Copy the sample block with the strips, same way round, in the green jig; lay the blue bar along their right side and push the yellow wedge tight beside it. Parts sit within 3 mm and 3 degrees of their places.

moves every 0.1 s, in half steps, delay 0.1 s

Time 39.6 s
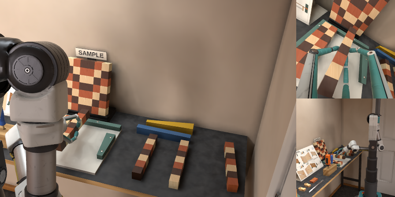C532 R431701506523564574596500471030t500469701i513510700m487510700e441670369

R490508501
hold
hold
hold
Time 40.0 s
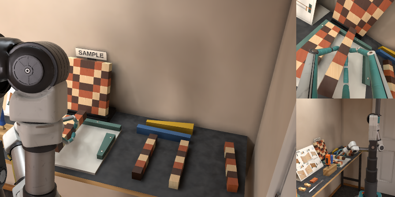C532 R427703507522564574596500472030t500469701i513510700m487510700e439670369

R498504500
R496512497
R496530497
R496546497500498500500
R498556500e514500500
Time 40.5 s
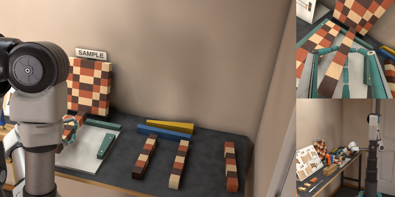C532 R427705507522564574596500472030t500469701i513510700m487510700e439670369

R499554504e516502504
R499540508
R501522510
hold
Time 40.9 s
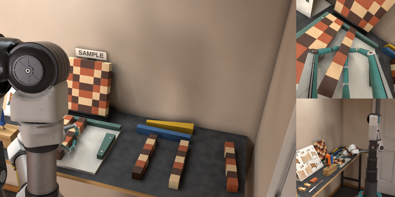C532 R427713507521564574596500472030t500469701i513510700m487510700e441670369

hold
hold
Rt500485500i500497500m500497499
Rt500484500i500496500m499496499
Rt500482500i499495500m499495498
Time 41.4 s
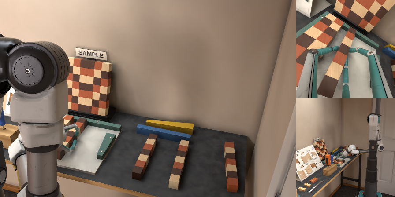C532 R428714508521564574596500472031t500466701i514508700m487509700e441670370

R498500500500500498500t500487499i499498500m498498499
Rt500498500i499500500m498500500
R496500499t500501500i500502500m498503502
Rt500505500i500503500m498506503
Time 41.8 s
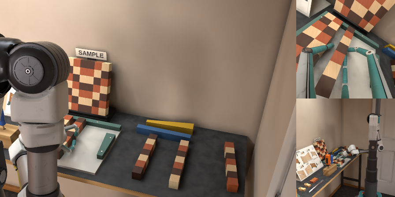C532 R428714508521564574596500472040t500449700i513505700m487505698e441670370

Rt500506500m498508504
Rm497508504
Rt500499500m496505503
Rm494501501
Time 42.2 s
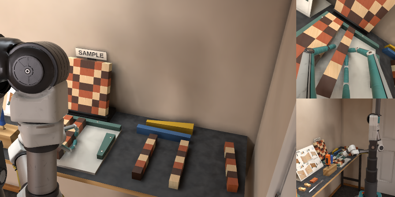C532 R427714508521564574596500473037t500456701i513508700m489511701e441670370

Rm492496499
Rt500499500m489493497
Rm488491497
R498500500500500502500m489493498
R500496502501500506500m491497501
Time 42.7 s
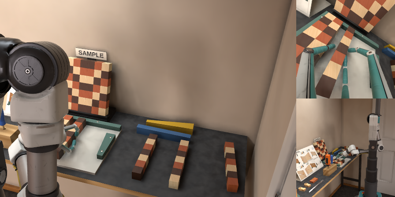C532 R428714509521564574596500472039t500453700i513508700m485505697e441670370

R501490506504500513500m495500504
R506480513507502523500m503502503
R512474518510502532500m510503503
R505474521508502529500m512506502
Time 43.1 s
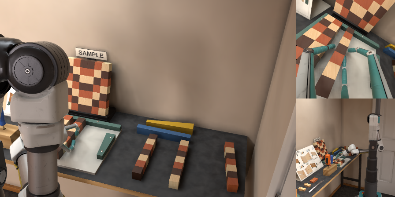C532 R428713509518564575596505472041t500453700i513508700m482505699e442670370

R492480515t500501500m502503501e512502504
R474488515503500510500t500501499m496500499e494504513
R459492517t500502499e480504517
R460496515m495497499e476504515
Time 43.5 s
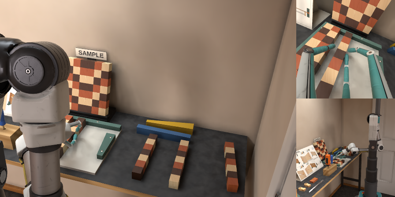C532 R428710512511563577594518472037t500454700i513508700m490510701e443670370

R468498510m495496499e480502512
R481498504m495496498e491500505
R492498501m496496499e500500502
R506498497m499498500e511500495
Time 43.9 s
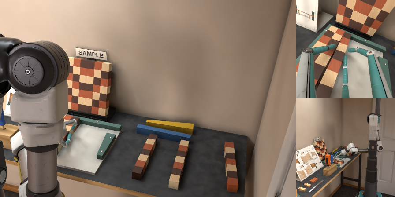C532 R423710514510563577594519472038t500455700i513508700m485506699e440671372

R521498493m503501502e519498490
R523498493m506503502e519498490
R517498494m504503501e515498492
Rm501501500e509500495
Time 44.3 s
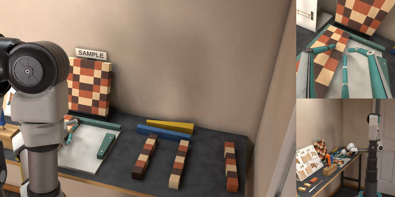C532 R425710514510563577594519472038t500455700i513508700m486507700e442671372

hold
hold
Re508500501
Re537502511
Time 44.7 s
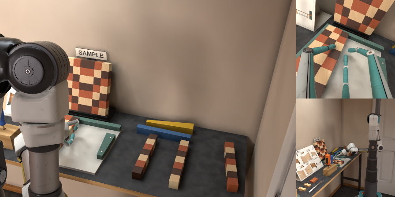C532 R426710513510563577594519472037t500455700i513508700m487508700e442671371

Re569504525
Re596504537
Re609502547
Re612496553
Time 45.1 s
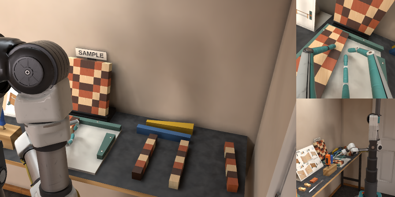C532 R426710513510563577594519472037t500455700i513508700m487508700e450671374

Re609492559
Re605488564
R498498498500500500500e595484563
R498492498
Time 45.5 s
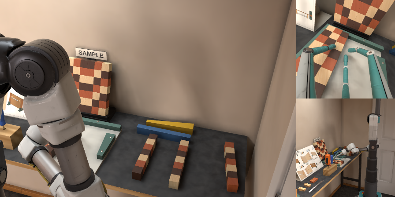C532 R426710513510562577594519472037t500455700i513508700m487508700e467670382

R498484498
R497468496
R495454489496500497500
R491452462489498494500
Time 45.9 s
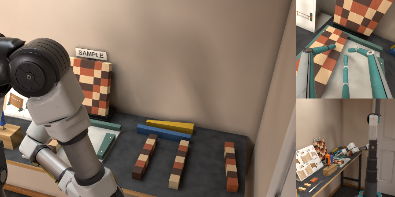C532 R426707513510563577594519472037t500455700i513508700m487508700e474669388

R483458429477498489500
R473470385462496483500e467508477
R464480356453496478500e449512475
R462486344447498477500e435512475
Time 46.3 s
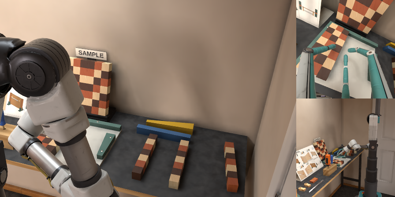C532 R424702504512569571595513472037t500455699i513508700m487508700e471670386

R463492350449500477500e426512476
R471502383458502482500e438508480
R480514421471502488500
R489532458
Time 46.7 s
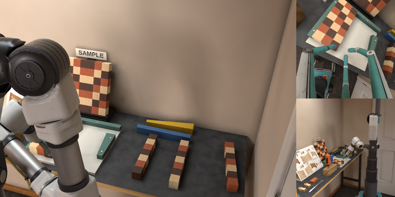C532 R418702479521584550596493472037t500455699i513508700m487508700e462671382

R496544481e489498474
R499548494e488498470
R498542498e486496468
R496530499
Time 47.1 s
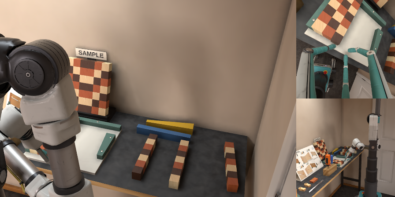C532 R418709475523586545595490471037t500455699i513508700m487508700e459671379

R498516502
R501506506e491500493
R502500512e486502496
R504498517e486502500
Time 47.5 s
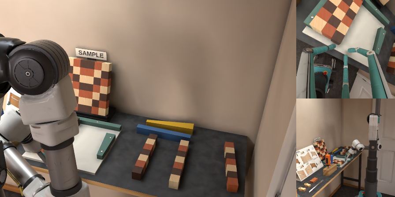C532 R418711476523586545595490472037t500455699i513508700m487508700e457671376

R504498519
R502498514
R501498510
hold
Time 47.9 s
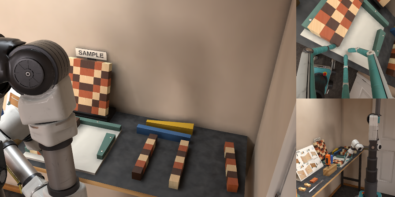C532 R419711478523586545595490472037t500455699i513508700m487508700e455671376

hold
Rt500501500
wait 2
R499500496
R497500490
R496496485
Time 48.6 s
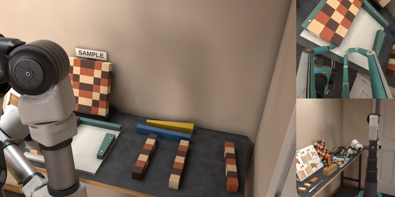C532 R419711479523586545595490472037t500456699i513508700m487508700e455671377

R494490485
R493474489t500499500e513500512
R499458494500498500500e523502527
R514446500498484500500e539500523
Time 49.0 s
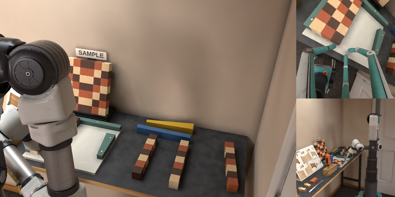C532 R418710476523586545595490472037t500456699i513508700m487508700e455671376

R534446504494466501500e567492515
R567460509488432502500e639470514
R597474515482402502500e707438519
R620486522478380499500e730414514
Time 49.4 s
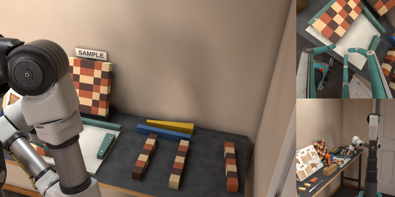C532 R424703477512588546599490492037t500455699i513508700m487508700e465670379

R628488525478368499500e736382531
R628490527478362495500
R627488529479358491500
R627488531479356487500
